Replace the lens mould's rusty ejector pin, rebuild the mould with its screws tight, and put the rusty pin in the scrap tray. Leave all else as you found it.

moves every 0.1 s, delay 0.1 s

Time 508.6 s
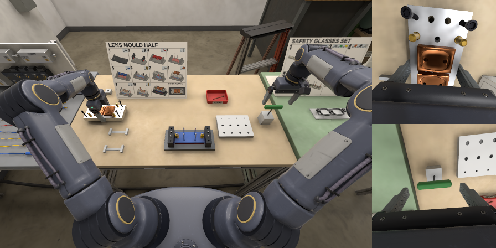C554 R603632372500600500400500500110e591554296 L390664382500600500499500600090e406570314 E500555

L500477500
L500465500
L500458499
L501454499
L501455500
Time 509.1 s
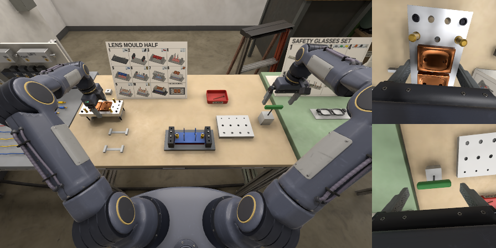C555 R603631372500600500400500500110e591554296 L390651381501600499499501600090e408565310 E500555

L501459500
L500474499
hold
hold
hold
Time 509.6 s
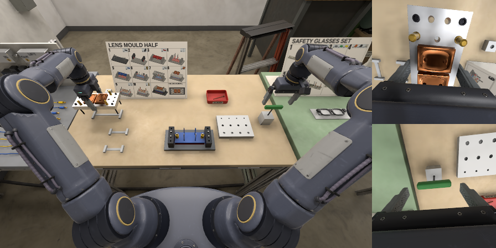C555 R603632372500600500400500500110e591554296 L390641382501600500499500600090e409562308 E500555

L501493498
L501490498
L504476497
L509463496
L521460492
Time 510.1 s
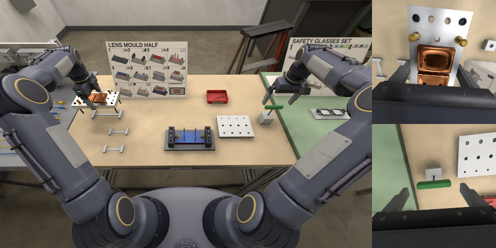C555 R603632371500600500400500500110e591554295 L391635381501600500499500600090e410560306 E500555

L533468487
L543481484
L547489483
L550493482500501500500
L549493481
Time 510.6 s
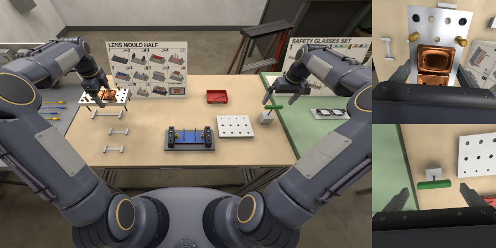C555 R603632372500600500400500500110e591554296 L412628374500600500499500600090e416549298 E500555

L549493481
L549493481
L548493482
L548494482
L549494482
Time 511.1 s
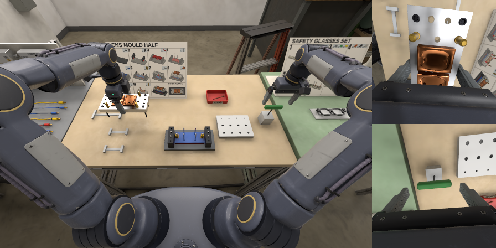C554 R603632372500600500400500500110e591554296 L434628366500600500499500600090e421545293 E500555

L548494482
L548494482
L548494482500500500500
L548493482
L549493481
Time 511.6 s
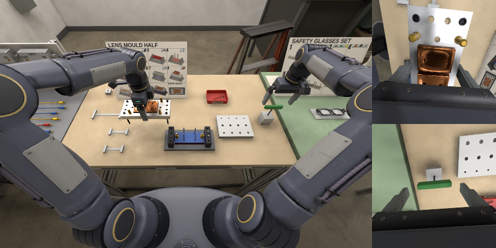C554 R603632372500600500400500500110e591554296 L459628357500600500499500600090e426542291 E500555

L549494481
L548494482
L548494482
L547494482
L548494482
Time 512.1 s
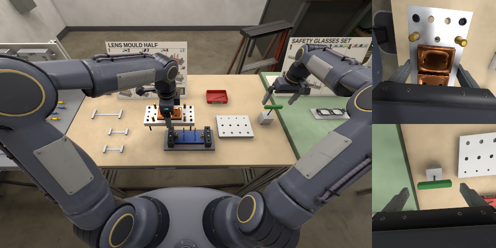C554 R603632372500600500400500500110e591554296 L484628348499600500499500600090e435541293 E500555

L547495482
L535502486
L520511491
L507516496
L500515499
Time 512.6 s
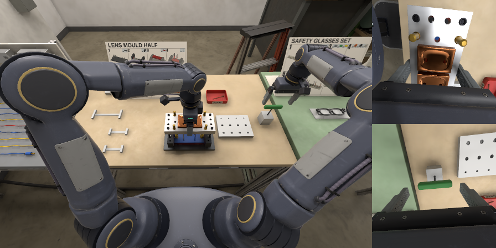C554 R603632372500600500400500500110e590554296 L503634342500600500499500600090e446542299 E500555

L498508499
hold
hold
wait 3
L497494499
hold
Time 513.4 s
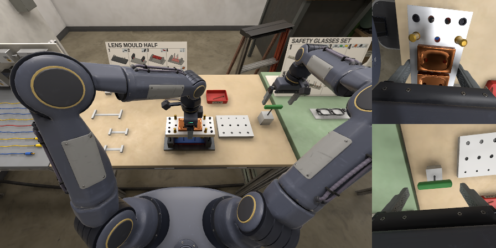C554 R603632372500600500400500500110e591554296 L503638342500600500499500600090e446543300 E500555

hold
hold
L500494499
L500495500
L500498500
L499501499
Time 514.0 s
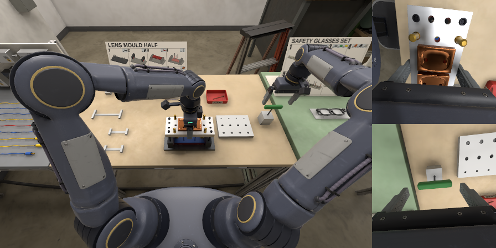C554 R603632372500600500400500500110e591554296 L502638342500600500499500600090e446543300 E500555

L499505498
L499508499
L499510499
L499511499
L499510499
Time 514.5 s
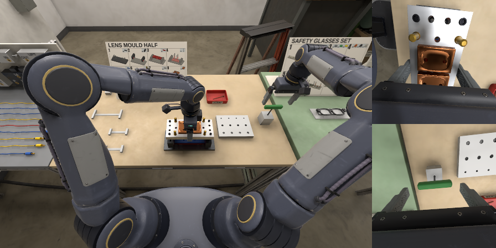C554 R603632372500600500400500500110e591554296 L502644342500600500499500600090e448545302 E500555

L499508499
L498506499
L499503499
L499500499
hold
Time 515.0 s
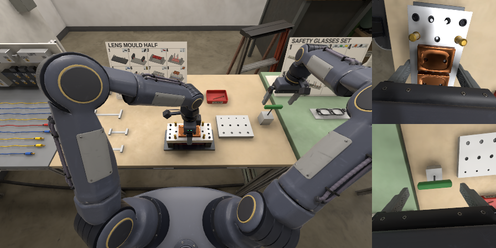C554 R603632372500600500400500500110e591554296 L502651342500600500499500600090e450547306 E500555

hold
L499500499500500500516
hold
hold
hold
hold
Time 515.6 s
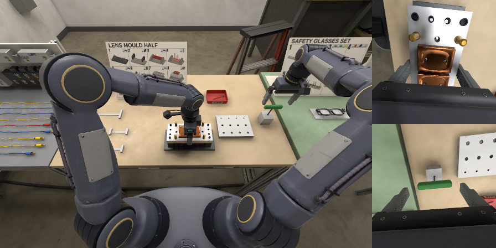C554 R603632372500600500400500500110e591554296 L502651342500600500499500600092e450547306 E500555

hold
R499504499
R498514499
R498522499 L499492498
R498523499500499500500 L499477498
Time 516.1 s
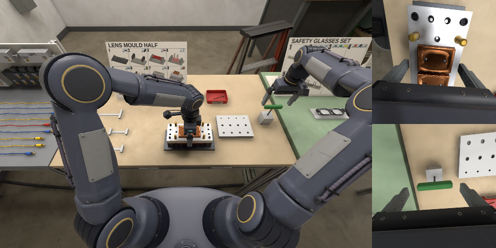C554 R603636372500600500400500500110e591555298 L502651342500600500499500600106e450547306 E500555

R498519499 L498465499
R499516499 L496462499
R499512499500500500460 L486465499
R499506499 L471474498
L457482497
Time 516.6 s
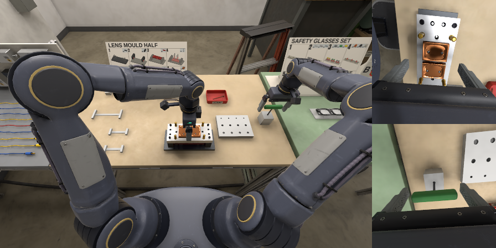C554 R603645372500600500400500499110e592557300 L499635342500600500499500600106e442542297 E500555

L450488496
L448491497
L449492497
L449492497
L449492496
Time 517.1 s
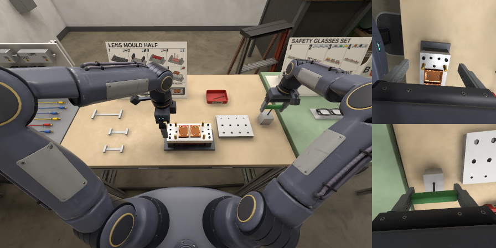C554 R603645372500600500400500499083e592557300 L474630341500600500499500600106e428538284 E500555

L448491497
L448491497
L449492497
L448492497
L449492496
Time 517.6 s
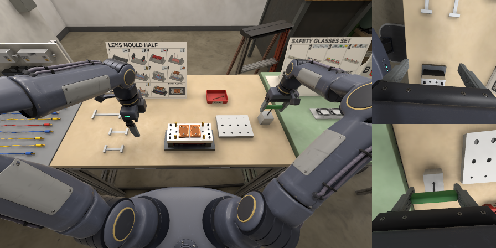C554 R603645372500600500400500499083e592557300 L447626340500600500499500600106e421537271 E500555

L449492496500501500500
L459493497
L479496498
L495499499
hold
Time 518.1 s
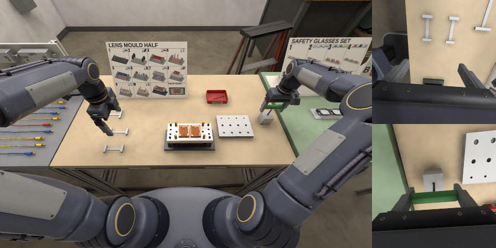C554 R603645372500600500400500499083e593557300 L429623339501600500500500600106e419537266 E500555

hold
hold
hold
L501499499
hold
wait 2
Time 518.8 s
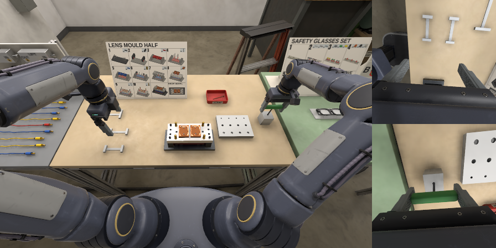C554 R603645372500600500400500499083e592557300 L429623339500600500500500600106e419537266 E500555

R500484499
R500468499
R499459500500497500500
R498458499500491500500
R496455498500479500500
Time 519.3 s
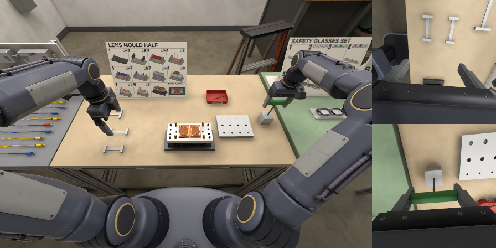C554 R603633372500600500400500496083e590554297 L429623339500600500500500600106e419537266 E500555

R491455497500467500500
R479465493500459500500
R466479490500455500500e498492488
R456490487500454500500
R453496486500454500500
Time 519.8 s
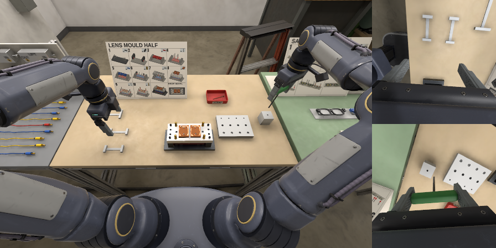C554 R594617370500600500418500442083e589550292 L429623339500600500500500600106e419537266 E500555

R450499486500453500500
R451499486500453500500
R450499485500452500500
R450499485500453501500 L500500499
R450500485500453501500
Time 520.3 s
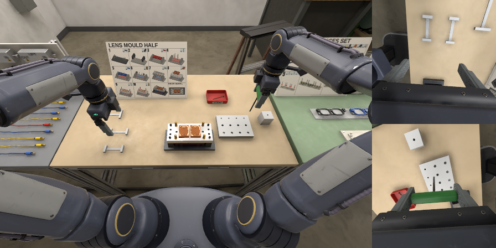C554 R567616362500600500497500400083e586546287 L429623339500600500500500600106e419537266 E500555

R451499485500454500500
R451499485500453500500
R450499485500454500500e498504512
R451499485500454501500
R452500485500455501500
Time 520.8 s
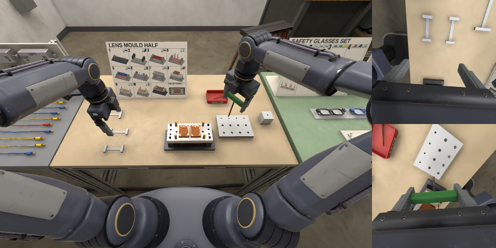C554 R544616356500600500567500425083e584546290 L429623339500600500500500600106e419537266 E500555

R457504487500459500500
R465508489500466500500
R480506493500480500500
hold
hold
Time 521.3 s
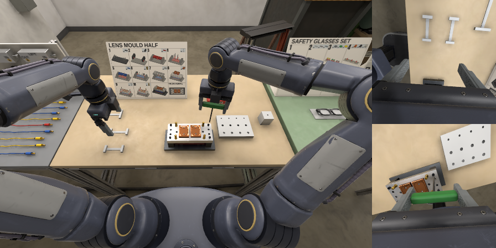C554 R525619350500600500598500480083e582549298 L429623339500600500500500600106e419537266 E500555

hold
R500500499
hold
R500501500500487500500
R500505501500464500500
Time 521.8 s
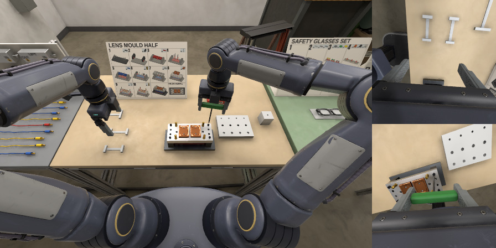C554 R524619350500600500598500482083e581549298 L429623339500600500500500600106e419537266 E500555

R500509502500446500500
R500510500500440500500
R500508499500451500500
R500505499500475500500
R500503499
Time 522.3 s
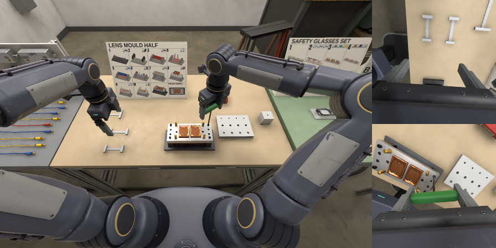C554 R524623351500600500579500562083e585555303 L429623339500600500500500600106e419537266 E500555

R500502499
R501502499500500500500
R500503499
R500503499500513501500
R500501499500537501500e496495496
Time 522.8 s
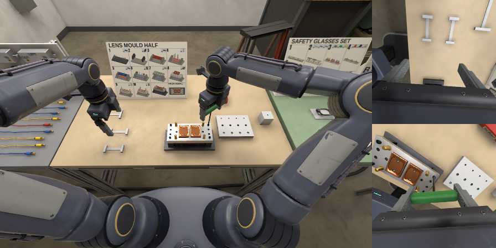C554 R524624351500600500581500558083e585555303 L429623339500600500500500600106e419537266 E500555

R500500499501556501500
R500500499500562500500
R500500499500562500500
R500500499500564500500
R500500499501564500500
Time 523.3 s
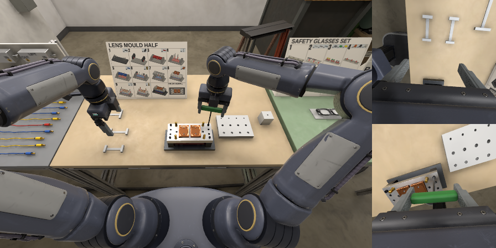C554 R524624351500600500590500457083e580549299 L429623339500600500500500600106e419537266 E500555

R500500499500563500500
R501500499500563500500
R501500499500563500500e493494495
R501500499500563500500
R501500499500564500500
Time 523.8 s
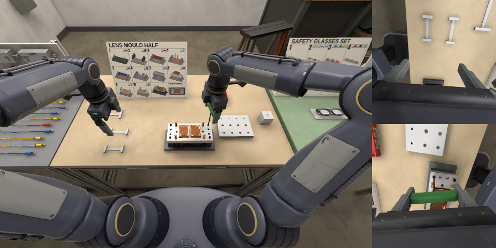C554 R525625351499600500500500400083e576545295 L429623339500600500500500600106e419537266 E500555

R500500498500563500500
R500500498500562499500
R500500498500563499500
R500500499500562500500
R500500499500563500500
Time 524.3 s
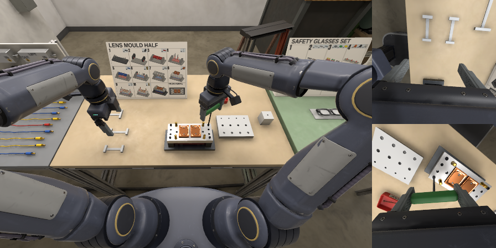C554 R524625351500600500410500457083e571542292 L429623339500600500500500600106e419537266 E500555

R500500499500563500500
R500500498500564500500
R500500498500562500500
R500501499500563500500
R500501499499563501500e494499499
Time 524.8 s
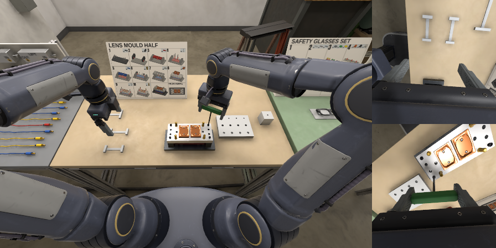C554 R524625351500600501416500554083e567540290 L429623339500600500500500600106e419537266 E500555

R500501499500563501500
R499501499500563500500
R499501499500563500500
R500501499500563501500
R500501499500549501500
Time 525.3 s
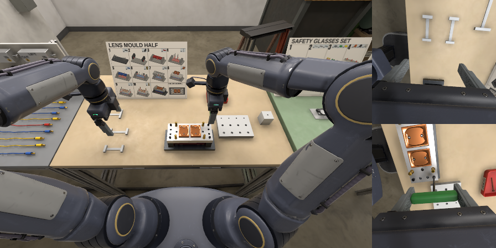C554 R524625351500600500525500597083e562538288 L429623339500600500500500600106e419537266 E500555

R500500499500525500500
hold
hold
hold
R500497499500500501500
R500494499500496501500
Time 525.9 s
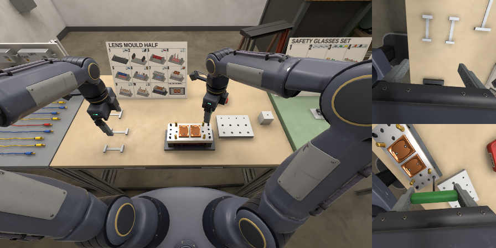C554 R524624351500600500545500589083e561538287 L429623339500600500500500600106e419537266 E500555

R500494499500476501500
R500497499500454500500
R501499499500441500500
R500500498500438500500
R501499498500438500500
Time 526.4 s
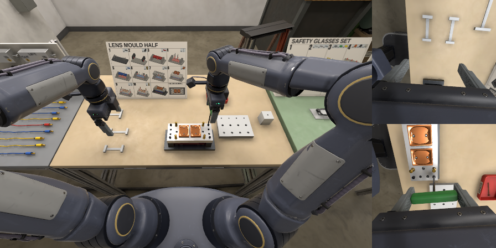C554 R524623351500600500471500596083e564539288 L429623339500600500500500600106e419537266 E500555

R501499498500439500500
R501499499500439500500e511505506
R500500499500439500500
R501500499500440500500
R501499499500439500500
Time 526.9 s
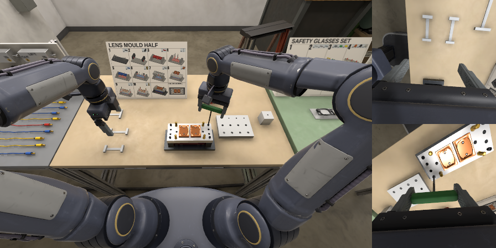C554 R524623351500600500402500518083e569541290 L429623339500600500500500600106e419537266 E500555

R501499499500438500500
R501499499500440500500
R501500499500440500500
R500500499500438500500
R500500500500438500500
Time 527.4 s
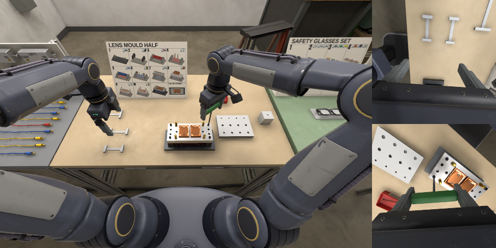C554 R525623351500600500440500420083e573543293 L429623339500600500500500600106e419537266 E500555

R500499500500439500500
R501499500501438500500
R501499499501439500500e511508507
R501500499500438500500
R500500499500439500500
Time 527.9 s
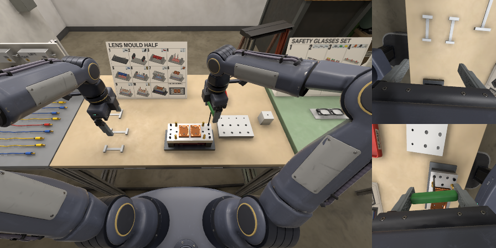C554 R525623351500600500543500410083e577546296 L429623339500600500500500600106e419537266 E500555

R499499499500438500500
R500499499500439500500
R500499499500439500500
R500500499500443500500
R500501499500463500500
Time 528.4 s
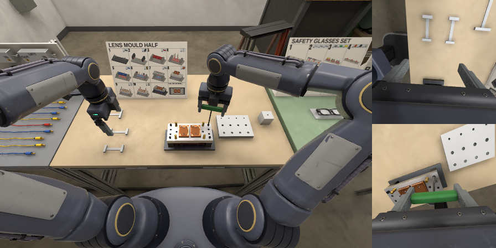C554 R524623351500600500599500486083e581550299 L429623339500600500500500600106e419537266 E500555

R500501499
R500501499500498500500
R500502499500500500500
R500503499
R500503499500504500500
